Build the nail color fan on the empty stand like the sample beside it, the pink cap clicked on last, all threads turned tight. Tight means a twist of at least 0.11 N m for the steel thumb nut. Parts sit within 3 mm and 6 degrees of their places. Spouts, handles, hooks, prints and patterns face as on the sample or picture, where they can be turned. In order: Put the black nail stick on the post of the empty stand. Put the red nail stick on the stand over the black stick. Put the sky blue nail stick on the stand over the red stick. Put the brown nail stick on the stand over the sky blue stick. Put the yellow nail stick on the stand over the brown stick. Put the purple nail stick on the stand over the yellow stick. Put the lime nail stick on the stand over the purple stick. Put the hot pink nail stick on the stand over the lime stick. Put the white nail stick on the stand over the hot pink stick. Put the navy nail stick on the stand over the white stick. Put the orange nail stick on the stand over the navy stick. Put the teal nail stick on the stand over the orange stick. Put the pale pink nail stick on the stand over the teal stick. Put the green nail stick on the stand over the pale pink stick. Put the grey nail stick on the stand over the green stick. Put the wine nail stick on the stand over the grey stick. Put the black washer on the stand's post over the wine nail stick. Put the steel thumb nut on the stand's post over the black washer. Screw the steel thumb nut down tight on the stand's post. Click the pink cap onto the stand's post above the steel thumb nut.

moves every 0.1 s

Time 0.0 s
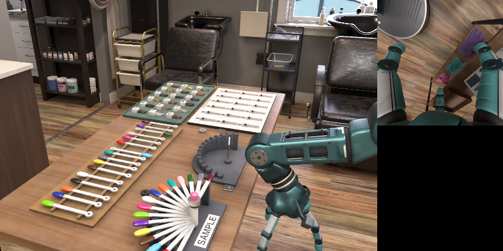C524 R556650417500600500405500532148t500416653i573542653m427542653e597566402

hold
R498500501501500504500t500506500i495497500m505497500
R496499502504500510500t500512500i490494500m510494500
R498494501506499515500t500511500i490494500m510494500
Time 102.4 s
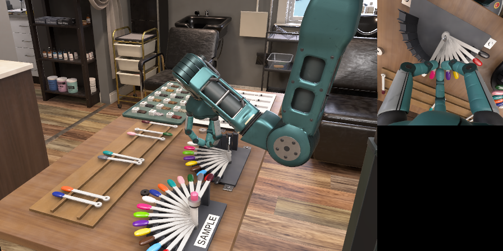C524 R509606460506599511457512411004t500487649i508505648m492505648e551578409

R450502467500498508500t500496502i503502503m497502503
R447503465500498511500t500495503i507504504m493504504
R447503465500498514500
R447504465498497513500
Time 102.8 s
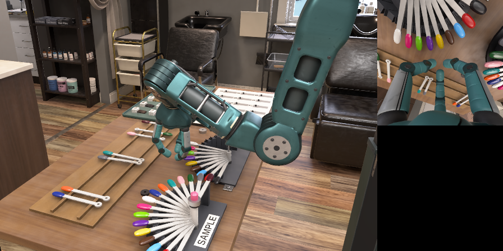C524 R487607446491599511458507409018t500482652i515508652m485508652e543577409

R446504465497497510500
R445504465496497507500
R444504466496497503500
R444504466495497498500
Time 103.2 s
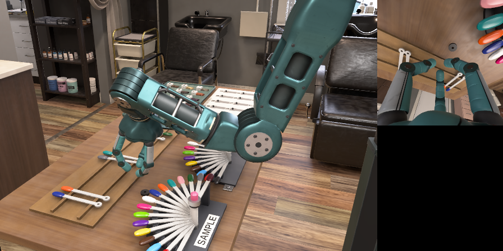C524 R464609431482598506462499408020t500481652i516509652m484509652e530574407

R446503466496497494500
R454502471497498491500
R462502477498498488500
R468502481498499488500
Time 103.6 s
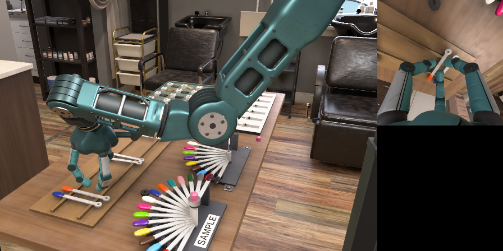C524 R444610418494600502465500406020t500481652i516509652m484509652e507561403

R475504484
R482506488499499498500
R492508494
R498506498
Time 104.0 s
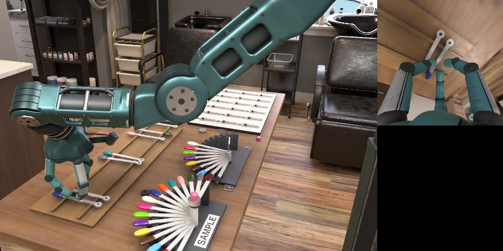C524 R436612413501600500466501406020t500481652i516509652m484509652e495550400

R501505500500500501500
hold
hold
R500505501
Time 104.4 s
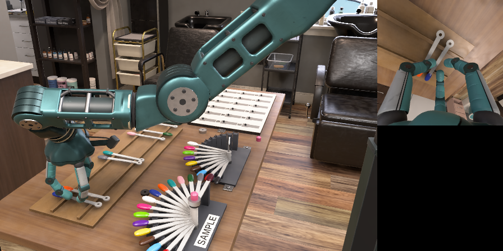C524 R436614413500600500466500406020t500481652i516509652m484509652e496551400

R501510501
R501511500
R500509500
R500506500
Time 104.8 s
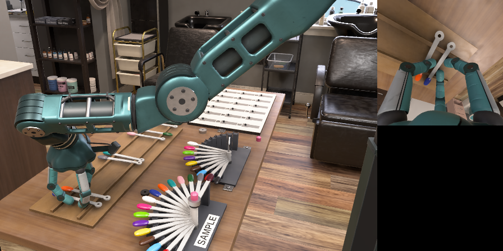C524 R436618413500600500466500406020t500481652i516509652m484509652e495550400

R500503500
hold
hold
Rt500505500i496498500m504498500
hold
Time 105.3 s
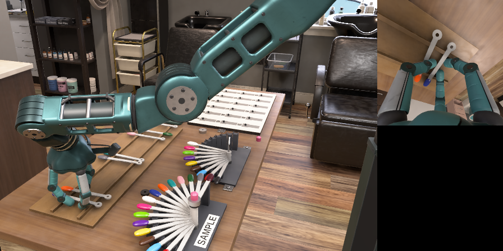C524 R436618413500600500466500406016t500484653i514508652m486508652e495550400

R500502500t500501500i499500500m501500500
Rt500503498i496498498m504498498
Rt500506496i492495495m508495495
Rt500508496i490494494m510494494
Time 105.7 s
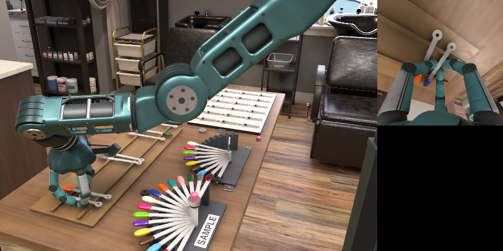C524 R436618413500600500466501406010t500485652i511506651m489506651e495550400

Ri492496496m507496496
Ri493496497m507496497
hold
hold
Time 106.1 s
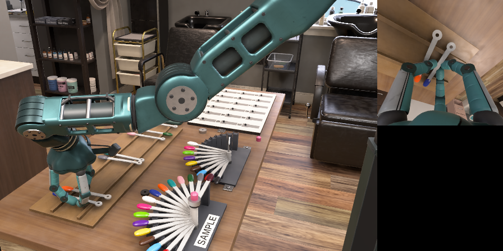C524 R436618413500600501466501406008t500484652i509505650m491505650e495550400

hold
R500494500
R502487502
R514484510500501500500
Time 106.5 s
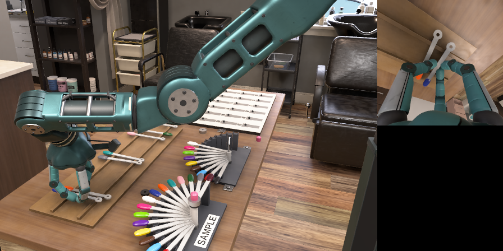C524 R437615413500600500466500406007t500484652i508505650m492505650e496551400

R528486519501502501500
R535489523502503506500
R536491522502502512500
R537493522502502515500
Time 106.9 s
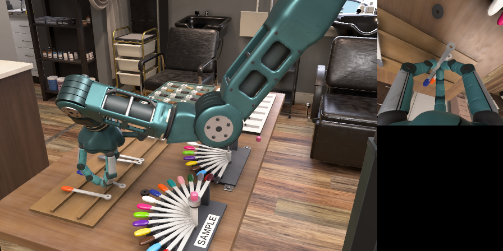C524 R451610423488599503463498407007t500484652i508505650m492505650e513565404

R543492527503503513500
R550490533504504509500
R555489535504504505500
R555489535504505501500
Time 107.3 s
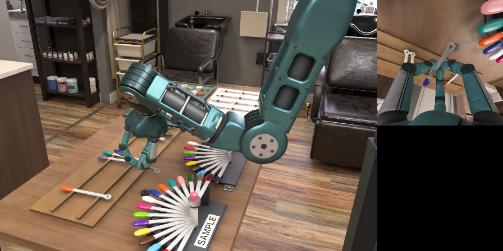C524 R472606436476597508458498409007t500484652i508505650m492505650e536575407

R554489536504505497500
R553489536504505494500
R552489536503504491500
R552489535502504488500
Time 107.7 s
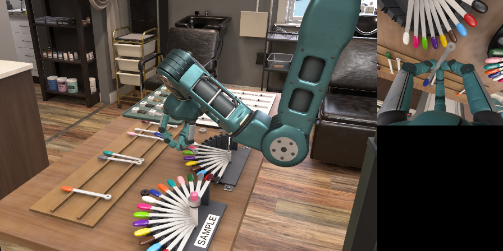C524 R494601452486598514453505412007t500484652i508505650m492505650e548578408

R550490534500504486500
R547491533498504485500
R536492527498503490500
R525495519500502495500
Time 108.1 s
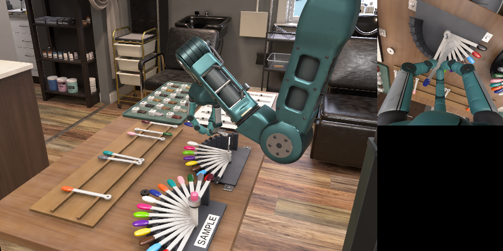C524 R513598464502599512450511414007t500484652i508505650m492505650e549578411

R513501509
R505505503
R501508500
R500508500
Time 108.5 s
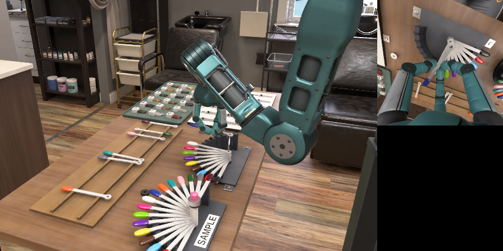C524 R515600465503599513449512415007t500484652i508505650m492505650e551578410

R500507500
R500505501
R499503501
R498501500
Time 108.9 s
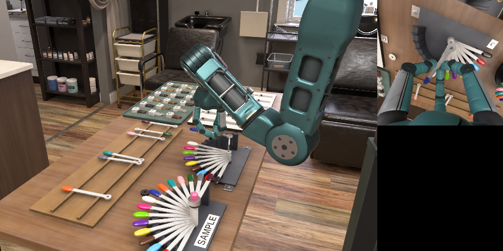C524 R515602466503599513449512415007t500484652i508505650m492505650e552578410

hold
R499500499
R501501499
R501500500
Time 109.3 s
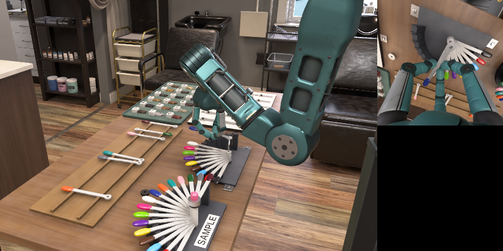C524 R515602465503599513450513415007t500484652i508505650m492505650e552578410

hold
hold
hold
R501504500500501500500
R501509501500503500500
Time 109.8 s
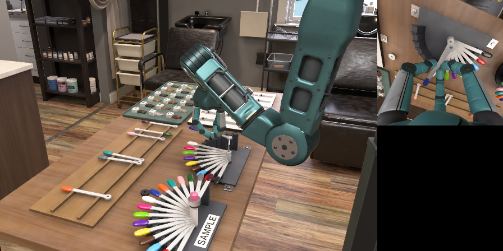C524 R515602465503599513449513415007t500484652i508505650m492505650e552578410

R502513503500507500500
R502515504500510500500
R501514503499508500500
R501511501500504500500
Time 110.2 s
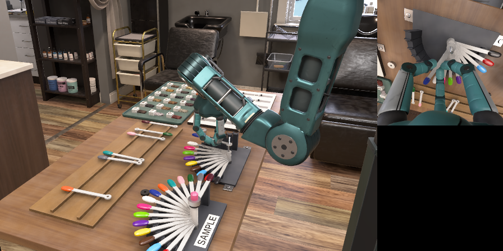C524 R516608467505599512440512421007t500484652i508505650m492505650e552578410

R500506500
R500502500
hold
hold
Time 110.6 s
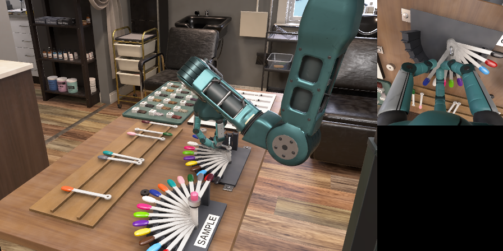C524 R516610467505599512439512422007t500484652i508505650m492505650e552578410

R501500499t500504498i498499498m502499498
R501500498t500501500i499500500m500500501
R501500498t500499500i501500500m499501500
Rt500499499i502501500m498501500
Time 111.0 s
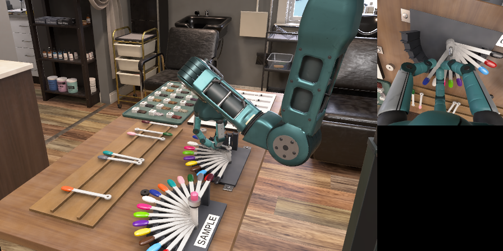C524 R516610466505599512439512422009t500482653i509505650m491505650e553578409

Rt500498499i502501500
Rt500498499i503502500m497501500
Rt500495500i508505501m493504501
Rt500497501i508504502m492504502
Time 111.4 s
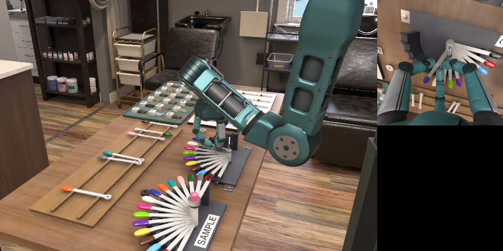C524 R516610466505599512439512422016t500479652i512507650m488507650e553578409

Rt500499501
Ri504502502m496502502
R500500500t500499500i505503502m495503502
R500495500t500495500i509505502m491505502
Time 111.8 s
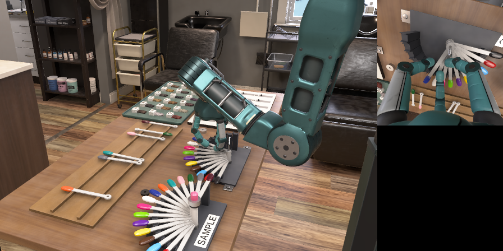C524 R516610466505599512439512422025t500477653i518510652m483510652e553578409

R499489500i509505501m490506501
R488488494499494500500i505503500m495503500
R475491485498487500500i500500499m500500499
R462496477498480499500i499499500
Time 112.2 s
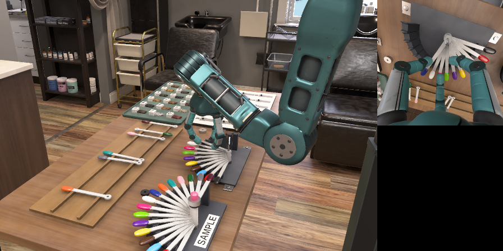C524 R511605463504599511446511416040t500473653i525514652m475515653e550578410

R453500473498475499500
R449502471497472499500
R448502470497472500500
R448502470497472500500
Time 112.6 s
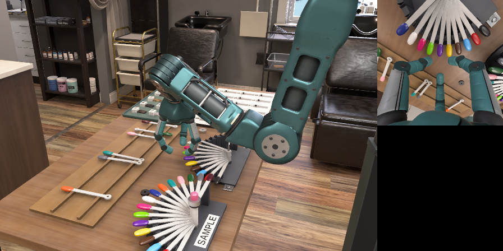C524 R490606451502600509482509402039t500473653i524514653m476514652e543577410

R448502470497472500500
R448502471497472500500
R448502470497473500500
R448502470497473500500
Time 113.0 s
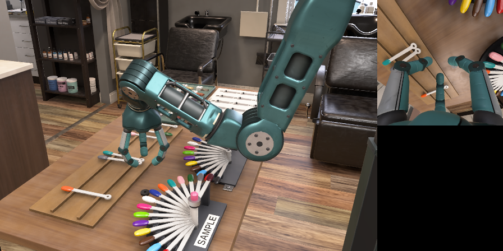C524 R469607438500600506522505403039t500473653i524514653m476514652e533575409

R448502471497472500500
R450502472497473500500
R452502473497474500500
R462503479497480500500
